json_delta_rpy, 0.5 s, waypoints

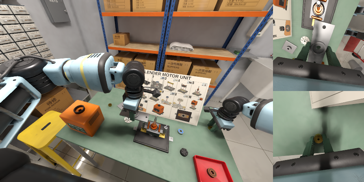R 557 -375 817, 1 1 -100, 100 3 1, 24. L 442 79 988, -1 1 -100, -99 11 1, 48. Base. Head 12 40. Camera 187 17 1344, 75 15 -64, 20 -98 0

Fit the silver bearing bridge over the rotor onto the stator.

{"right": {"position": {"x": 0.0, "y": -0.2, "z": -0.2}, "grip": 0.00}, "left": {"position": {"x": 43.6, "y": -107.5, "z": 11.4}, "rotation": {"roll": -0.2, "pitch": -0.2, "yaw": 0.0}, "grip": 0.34}, "base": {"forward": -0.2, "left": -0.2, "turn_left": 0.0}}
